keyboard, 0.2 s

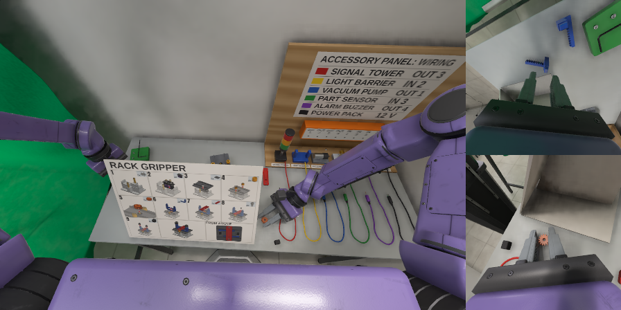R 112 667 159, -65 68 -33, -45 0 89, 22. L -383 606 295, 17 98 -12, 57 0 82, 31. Base. Head 1 58. Camera 1537, 0 84 54, 100 0 0

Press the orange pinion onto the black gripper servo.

R> d2 r6 w6 e1 x22
